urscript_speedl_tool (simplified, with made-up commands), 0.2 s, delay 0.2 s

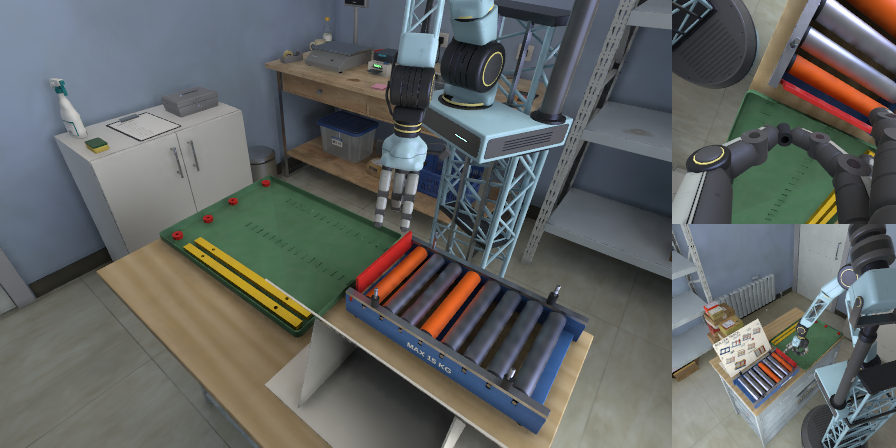R 152 530 803, -2 100 -5, -27 -5 -96, 10, tips 0 -17 175, 30 101 174, 0 16 177, -30 103 174. Base. Camera 715, 0 60 80, 100 0 0

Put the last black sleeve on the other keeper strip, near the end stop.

speedl(in_tool([0.190, 0.019, 0.026, 0.00, 0.00, 0.00]), a=5)
rq_move(254)
set_thumb([0.000, 0.000, 0.000])
set_index([0.000, 0.000, 0.000])
set_middle([0.000, 0.000, 0.000])
set_ring([0.000, 0.000, 0.000])
set_base([0.000, 0.000, 0.00])
